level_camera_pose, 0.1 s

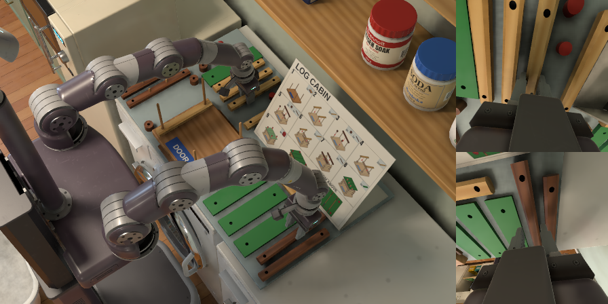R 144 1621 707, -15 98 -10, 59 1 -81, 35. L 16 1663 1197, 9 99 6, 57 0 -82, 25. Base. Camera 1694, -2 86 51, 100 3 0
R536905427485598490559501419035 L504916549509599506557500418025 B500500500

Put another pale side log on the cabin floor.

L504912549509599506557500418000
